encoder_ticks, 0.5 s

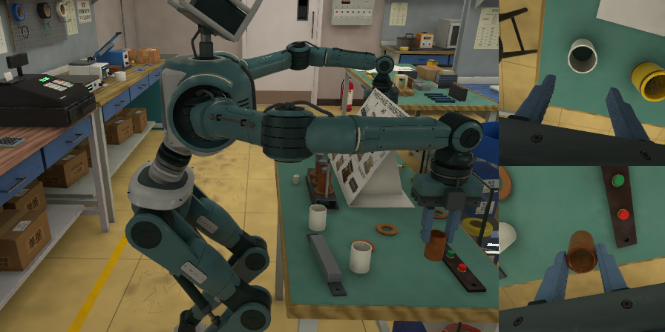R joints 105 60 -108 72 -81 88 -79, 516 -451 98, 0 0 -100, 100 -1 0, 34. L joints 104 33 -113 52 108 -85 -74, 607 317 103, 0 0 -100, -100 1 0, 62. Torso joints 252. Base. Camera 158 -1161 525, -1 93 -37, 100 1 0
3247,2730,822,2868,1122,3052,1153,34,3228,2424,767,2644,3279,1075,1203,62,252,0,0,2048

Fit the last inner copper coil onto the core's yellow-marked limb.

3348,2736,825,3044,1155,3123,1323,29,3228,2425,767,2645,3280,1075,1203,62,252,0,0,2048
